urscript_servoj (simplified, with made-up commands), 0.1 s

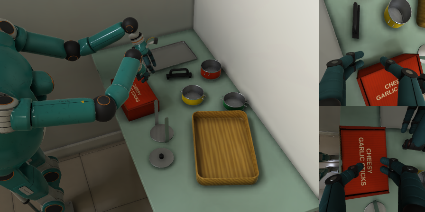R joints 88 25 -67 70 86 -66 51, 548 89 911, 10 41 -91, 98 12 16, 37, tips 0 -28 145, 12 27 146, -12 26 146. L joints 60 19 -1 71 31 -96 95, 644 178 895, 32 -24 -91, -22 -96 18, 36, tips 0 27 146, 12 -26 147, -12 -26 146. Torso joints 473. Base. Camera 291 -1271 2151, 18 68 -71, 96 -28 -2
right: servoj([1.5389, 0.4393, -1.1757, 1.2224, 1.5025, -1.1573, 0.8890])
right: rq_move(180)
right: set_thumb([0.000, -0.028, 0.145])
right: set_index([0.012, 0.027, 0.146])
right: set_middle([-0.012, 0.026, 0.146])
left: servoj([1.0406, 0.3294, -0.0243, 1.2456, 0.5412, -1.6710, 1.6666])
left: rq_move(182)
left: set_thumb([0.000, 0.027, 0.146])
left: set_index([0.012, -0.026, 0.147])
left: set_middle([-0.012, -0.026, 0.146])
set_torso([0.473])
set_base([0.000, 0.000, 0.0000])

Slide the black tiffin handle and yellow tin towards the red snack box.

right: servoj([1.5109, 0.5123, -1.1705, 1.1925, 1.5353, -1.1080, 0.7153])
right: rq_move(183)
right: set_thumb([0.000, -0.029, 0.145])
right: set_index([0.012, 0.028, 0.146])
right: set_middle([-0.012, 0.027, 0.146])
left: servoj([1.0133, 0.3384, -0.0878, 1.3250, 0.4518, -1.6628, 1.6967])
set_base([0.000, 0.000, 0.0006])
